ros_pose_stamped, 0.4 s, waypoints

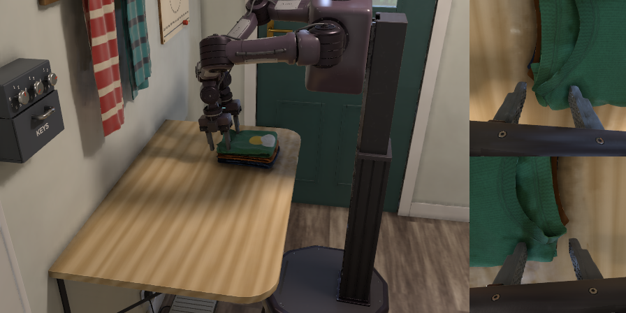R 429 -78 61, -17 0 -99, 99 -1 -17, 52. L 429 62 61, -17 0 -99, -99 0 17, 52. Base. Camera -3 1570 861, 21 -85 -47, -97 -24 0
right_pose: {position: {x: 0.4287, y: -0.0784, z: 0.0606}, orientation: {x: -0.707, y: -0.702, z: 0.061, w: 0.059}}
right_gripper: {position: 0.0517}
left_pose: {position: {x: 0.4288, y: 0.0621, z: 0.0614}, orientation: {x: 0.703, y: -0.706, z: -0.061, w: 0.058}}
left_gripper: {position: 0.0521}
base: {forward: 0.0000, left: 0.0000, turn_left: 0.000}

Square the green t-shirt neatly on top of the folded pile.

right_pose: {position: {x: 0.4355, y: -0.0781, z: 0.0617}, orientation: {x: -0.709, y: -0.704, z: 0.027, w: 0.030}}
left_pose: {position: {x: 0.4359, y: 0.0623, z: 0.0626}, orientation: {x: 0.705, y: -0.708, z: -0.030, w: 0.029}}
base: {forward: -0.0001, left: -0.0002, turn_left: 0.000}
